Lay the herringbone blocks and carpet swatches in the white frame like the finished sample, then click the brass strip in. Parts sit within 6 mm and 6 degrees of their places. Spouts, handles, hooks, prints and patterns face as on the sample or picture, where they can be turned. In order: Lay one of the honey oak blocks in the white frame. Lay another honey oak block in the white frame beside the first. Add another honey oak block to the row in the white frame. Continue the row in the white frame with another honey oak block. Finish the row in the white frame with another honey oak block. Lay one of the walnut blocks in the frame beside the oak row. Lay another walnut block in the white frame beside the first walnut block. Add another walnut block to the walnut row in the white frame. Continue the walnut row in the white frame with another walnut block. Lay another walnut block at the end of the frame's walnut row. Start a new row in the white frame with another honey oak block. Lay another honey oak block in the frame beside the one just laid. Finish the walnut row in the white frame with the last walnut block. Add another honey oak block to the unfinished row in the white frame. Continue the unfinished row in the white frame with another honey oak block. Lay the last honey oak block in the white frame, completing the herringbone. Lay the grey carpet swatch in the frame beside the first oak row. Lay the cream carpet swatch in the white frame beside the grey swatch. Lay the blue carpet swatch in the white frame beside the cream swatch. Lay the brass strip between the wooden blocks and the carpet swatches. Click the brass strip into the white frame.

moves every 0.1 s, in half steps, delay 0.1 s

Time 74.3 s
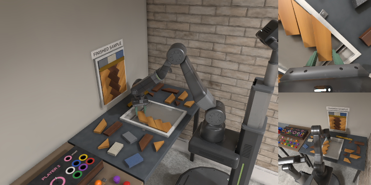C530 R491726567501600500402501479049e547602533

R500506500
R500510500
R502510502
R504508501
R508504501
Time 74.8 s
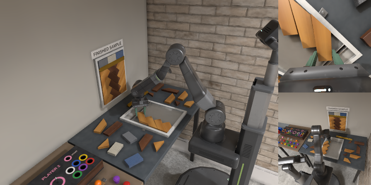C530 R491729567500600500402500479049e546603533

R506506501
R502510500
R502514498
R503514496500500502510
R503508496500500502508
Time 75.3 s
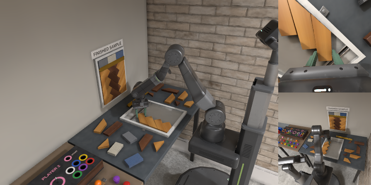C530 R492732567500600500402500479049e545604534

hold
hold
hold
hold
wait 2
R502480500
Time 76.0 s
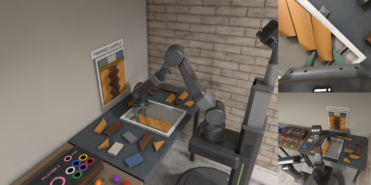C530 R492733567499600500402499479057e544604534

R500462498500502500506
R488460483500506500500
R471468464500512500500
R449476438500520500500
R435482418500526498500
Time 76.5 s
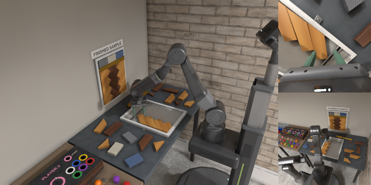C530 R487724561499600500401499486063e547602530

R427490407500530498500
R425496403500532500500
R425500403498532500500
R423498403498532502500
R423498405500532502500
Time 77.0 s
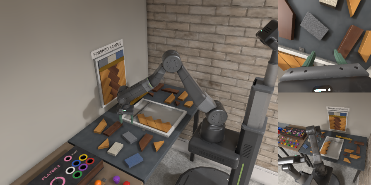C530 R466723535501600500401501515063e538607518

R425500405500530500500
R425506405498530500500
R425512407498532502500
R432518414498528502500
R444522427500524500500
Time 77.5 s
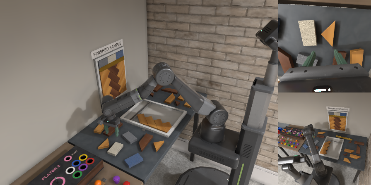C530 R444725508500600500410500544063e526619505

R464520454500516500500
R483514478498508502500
R495506495
R502504498
R502500500
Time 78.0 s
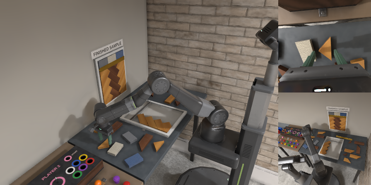C530 R437730499500600500415500553063e520628499

hold
hold
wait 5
R503506504
R503516504
R503522504
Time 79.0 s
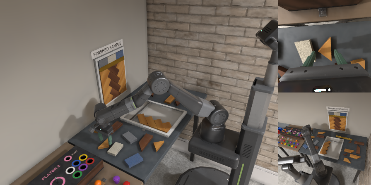C530 R437731500500600500415500553063e519629499

R502518502
R502510500
R502502500
hold
R502496502500500500482
hold
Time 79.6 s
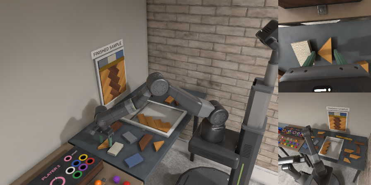C530 R437734500500600500415500553063e518630499

hold
hold
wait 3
R502498500500500500495
hold
hold
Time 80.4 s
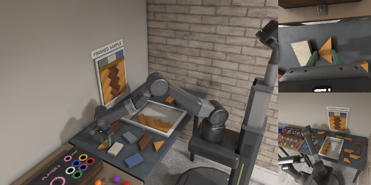C530 R437734500500600500415500553048e518630499

R502476500
R504452503500502500500
R512444515500514500500
R522452529500532500500
R537464548500554500500
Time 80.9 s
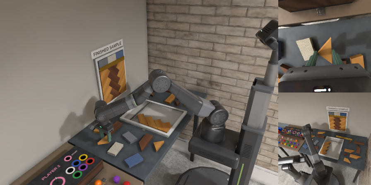C530 R438725502500600500420500560048e521626500

R549472562500570500500
R554484570500580500500
R556494573500584500500
R556498575502584500500
R556498573502584500500
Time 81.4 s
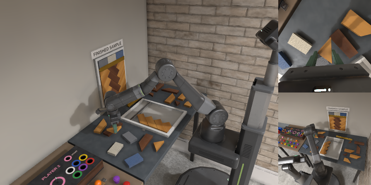C530 R452721520500600500479500598048e530615509

R556498573500584500500
R556498573500584500500
R554498574500584500500
R556498573500584500500
R556502575500584500500
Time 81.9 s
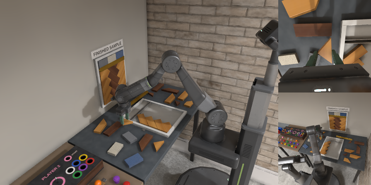C530 R467721540500600500557500582048e538608519

R556506573500582500500
R551512566502574498500
R542514555502564498500
R527512535500542500500
R514508516500522500500
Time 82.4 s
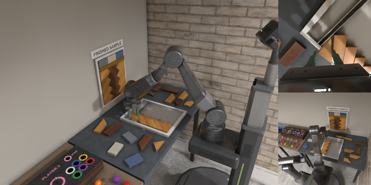C530 R480724558501600500596499527048e543605528

R507504507
R504502501
R502500500
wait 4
R502500498
hold
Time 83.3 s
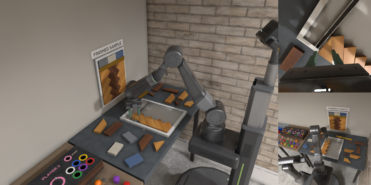C530 R481725559501600500598499521048e543605529

hold
hold
R502502502500500502500
R500506502501500504500
R502510502
R502510500
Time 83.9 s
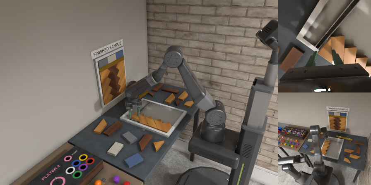C530 R480726559499600500598501521048e542605529

R504508501
R506504501
R506506501
R502510500
R500514500501500492500
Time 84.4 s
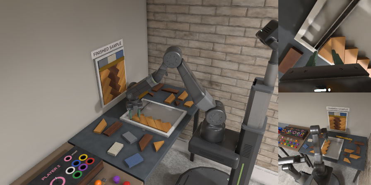C530 R481729560499600500598501521048e541606530

R500512498502500486515
R500506498503500490500
hold
hold
hold
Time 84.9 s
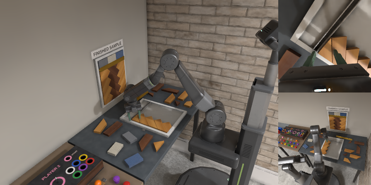C530 R481732559506600501597493521063e537609529

hold
R502478502
R503460504500500500485
R511464521500498500500
R520476544500496502500
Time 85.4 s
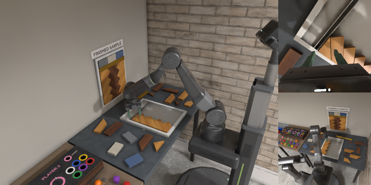C530 R481726560506600502597494522061e540607529

R530482573498492502500
R539486598499488504500
R543492613499488504500
R546496615499488504500
R544498615499486504500
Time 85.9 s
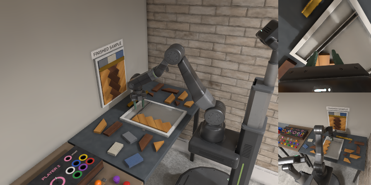C530 R490723585503600500595497531048e546605540

R544498615501486504500
R546498617500488502500
R546498615500488502500
R546500615500488500500
R546500615502488500500
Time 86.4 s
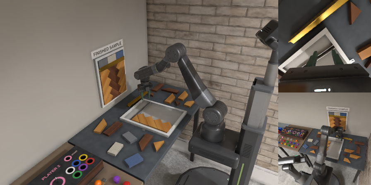C530 R503723617500600499591500542048e550609558

R544506615502486500500
R543512611502486500500
R540518602502488500500
R533522584500492500500
R521520554500494500500
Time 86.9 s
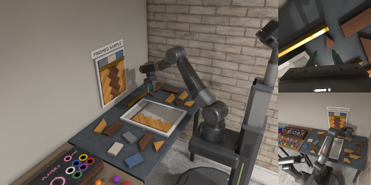C530 R514726648500600500585500553048e552620576

R512514527
R503506508
R500504500
hold
hold
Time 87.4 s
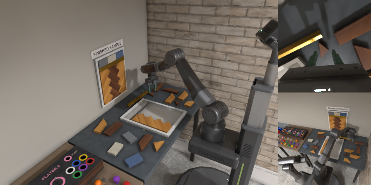C530 R516730654500600499584500555048e553625582

hold
hold
hold
R499496496
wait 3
R502510498
R502520500
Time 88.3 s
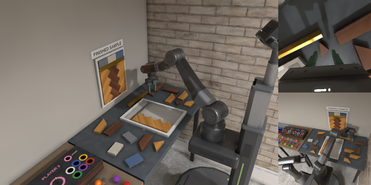C530 R516729654500600500584500555048e553625582

R500522500
R500518500
hold
R502502498
R502498498502500500481
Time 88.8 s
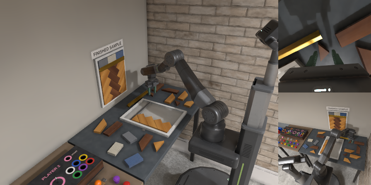C530 R516734654500600499584500555048e551628583

hold
R499498496
hold
hold
hold
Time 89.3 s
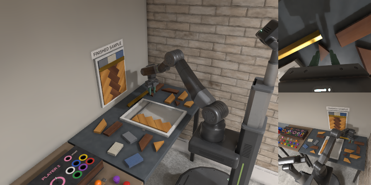C530 R516734654501600500584499555034e551627583

R500476498
R501452496500498500500
R507444477500488500500
R512450454500476500500
R520462423500462500500
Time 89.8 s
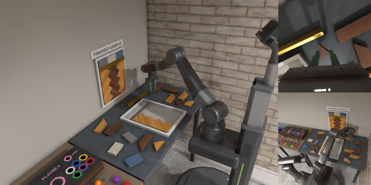C530 R517725651500600500580500560034e553622580

R527474400498448500500
R531486385498440500500
R533494383500440500500
R533498381500438500500
R533498381498438498500
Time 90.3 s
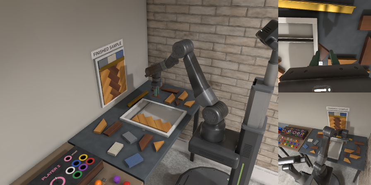C530 R525721622500600501539500592034e561605562

R533498383498438498500
R533498383500438500500
R533500383500440500500
R533498383498440500500
R531498383498438500500
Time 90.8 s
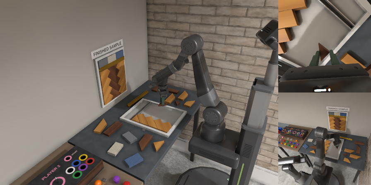C530 R533721589500600501480500598034e570593543

R533500383500438500500
R533504383500438500500
R531508385498440500500
R528512395498446500500
R525514412498454500500
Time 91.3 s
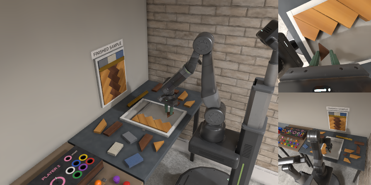C530 R542722557500600501429500570034e581587526

R515514444498470500500
R506510471498484498500
R503506490
R500504498
hold
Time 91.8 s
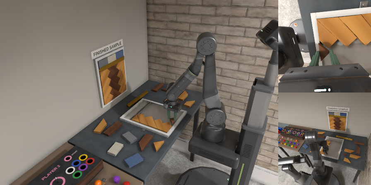C530 R545725546501600500416501554034e583586521

hold
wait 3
R502500502
hold
R500500502
hold
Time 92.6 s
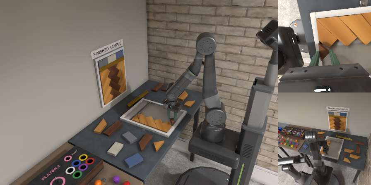C530 R545725546501600500416501554034e582586521

hold
hold
R500508500502500502500
R500518502503500504500
R500522502
R502520500503500504500
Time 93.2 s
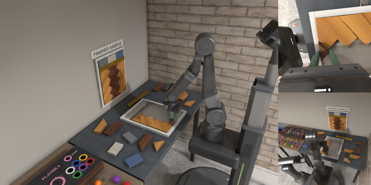C530 R545727547499600501416499554034e580587521

R501518494510500513500
R500514486515500520515
R500506484508498517500
hold
R502500498500500500500
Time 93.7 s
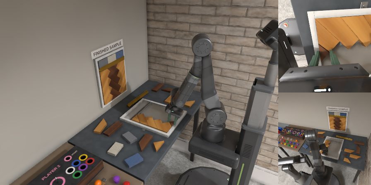C530 R545732545488599508417486553034e577587520

hold
hold
hold
R500480502
R501462504500502500515
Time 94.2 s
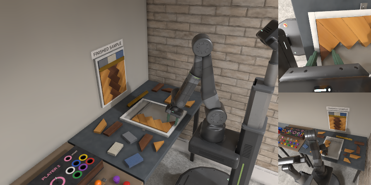C530 R545731544488599508417486553049e577587520

R505462520500508500500
R508474543498516498500
R510482575495528495500
R511486601495536495500
R513492613495540495500
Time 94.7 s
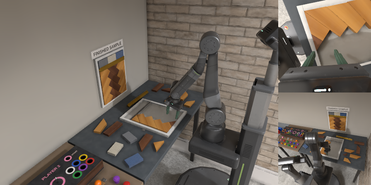C530 R547723557491599507426489567064e587585521

R516498617495542493500
R516500619495544493500
R516500619495544495500
R516500619494544497500
R516500619494544497500
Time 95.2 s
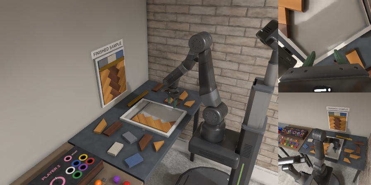C530 R551722589498600503458497591064e580589538

R516502619497544496500
R516502617500542498500
R516500617500542500500
R516498617500544500500
R516500617502544500500
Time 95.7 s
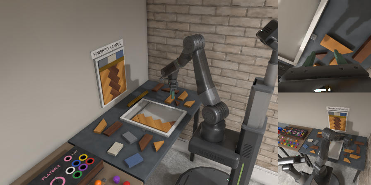C530 R555723623500600499499501600064e576597559

R515500615502542500500
R515506615502542500500
R515512613502542500500
R513518601502538500500
R511522585502532500500
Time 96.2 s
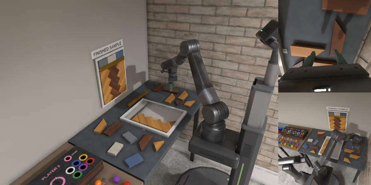C530 R559725655500600499539501592064e575610580

R507520554502520500500
R503514526502510500500
R501506508
R502502500
R502500498500500500500
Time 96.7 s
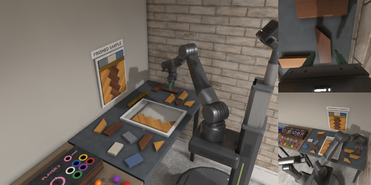C530 R560729666500600500551500586064e575619590

hold
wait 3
R499498496
R499496494
hold
hold
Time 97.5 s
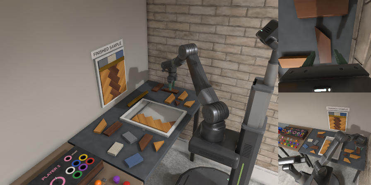C530 R560729666500600500551500586064e574619589

hold
R500510500
R500520500
R500524500
R502518498
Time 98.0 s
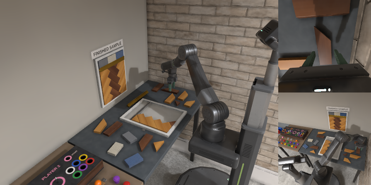C530 R560732666500600500551500586064e574621590

R502508498
hold
R500498498500500500481
hold
hold
hold
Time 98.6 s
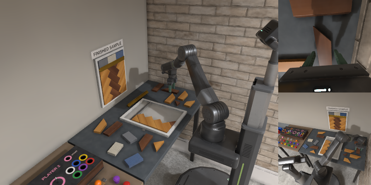C530 R560734666500600500551500586053e574622592

hold
hold
R502476498500500500495
R499452494500502500500
R497444476502514500500
R494450452502528500500
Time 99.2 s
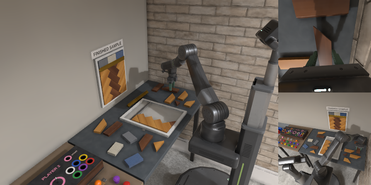C530 R560730666500600499552500586049e574620590

R487460421500546500500
R484472397500562500500
R482486383500570500500
R482494379498574500500
R482498379498576500500
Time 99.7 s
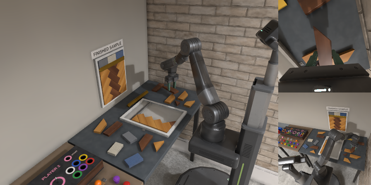C530 R556721643500600501585499552049e575605572

R482498379500574500500
R482498377500574500500
R482498377500576502500
R482498377500576502500
R482498379498576500500
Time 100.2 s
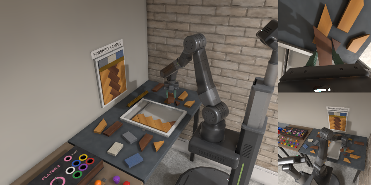C530 R551721610500600501598500482049e576594552

R482498379498576500500
R482500379500574500500
R482502379500574502500
R480508382498574502500
R482512393498568500500
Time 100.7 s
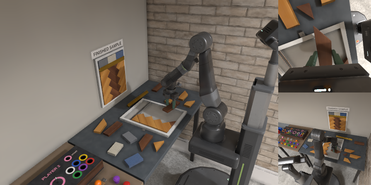C530 R546721576500600501562500422049e580588533

R486514409498558500500
R490512441498538500500
R494510471498520500500
R497506490
R500502498
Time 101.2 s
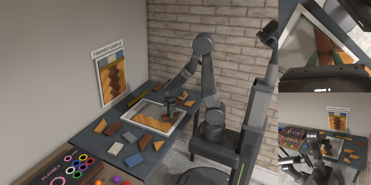C530 R543725556501600500522500402049e579587525

hold
R500500500
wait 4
R502500502
hold
hold
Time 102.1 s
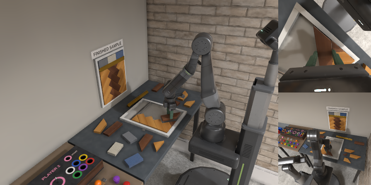C530 R543725555500600500521499402049e579587525

R500500500
hold
hold
R500508500502500502500
R498516500503500504500
R500520500
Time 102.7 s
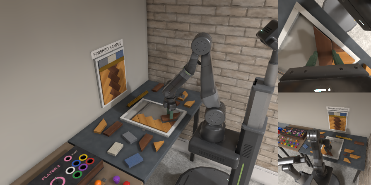C530 R543726556500600500521500402049e578587525

R500520500498500500500
R499516494490500497500
R497512490483500496515
R499506492488500498500
R499502496
